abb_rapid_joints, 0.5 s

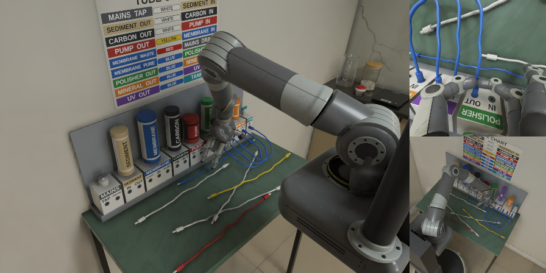R joints -23 68 -43 96 -102 -38 35, 658 -125 933, 15 -15 -98, -16 97 -17, 0, tips 0 -14 159, 30 102 172, 0 9 158, -30 103 172. Torso joints 969. Base. Camera -139 623 1715, 65 -53 -55, -63 -78 0
MoveAbsJ [-23.4,68.4,-43.2,95.8,-102.1,-37.7,34.6], vmax, fine, tool0;
g_MoveTo 0.0;
Set_thumb [0.0,-13.8,158.8];
Set_index [30.3,102.3,172.5];
Set_middle [0.0,8.6,158.5];
Set_ring [-30.3,102.9,172.5];
Set_torso [969.3];
Set_base [0.0,0.0,0.0];

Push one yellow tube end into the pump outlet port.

MoveAbsJ [-25.3,62.7,-43.3,103.2,-101.5,-36.3,27.6], vmax, fine, tool0;
g_MoveTo 13.7;
Set_thumb [0.0,-19.8,157.8];
Set_index [30.3,124.8,156.8];
Set_middle [0.0,18.0,160.0];
Set_ring [-30.3,125.2,156.9];
Set_base [-0.2,0.0,0.0];
